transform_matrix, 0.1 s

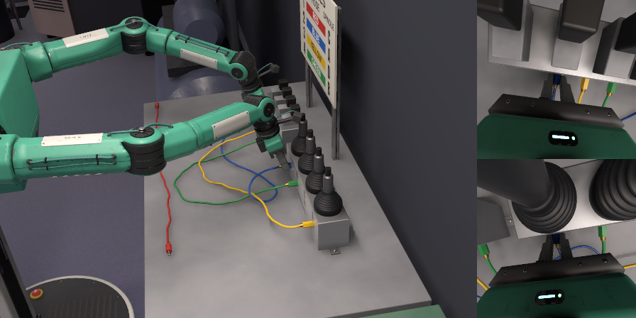R 842 -61 53, 31 1 -95, 0 -100 -1, 15. L 841 224 53, 33 0 -95, 0 -100 0, 15. Base. Camera 599 -1456 1035, 7 83 -56, 99 -13 -8
right matrix: 0.950 -0.002 0.314 0.842 -0.004 -1.000 0.007 -0.061 0.314 -0.008 -0.949 0.053; gripper: 0.015
left matrix: 0.945 0.000 0.327 0.841 0.000 -1.000 0.001 0.224 0.327 -0.001 -0.945 0.053; gripper: 0.015
base: 0.000 0.000 0.000

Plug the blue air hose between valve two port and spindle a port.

right matrix: 0.947 -0.002 0.322 0.842 -0.005 -1.000 0.009 -0.061 0.322 -0.010 -0.947 0.051; gripper: 0.000
left matrix: 0.943 -0.001 0.334 0.840 -0.001 -1.000 -0.001 0.223 0.334 0.001 -0.943 0.052; gripper: 0.000
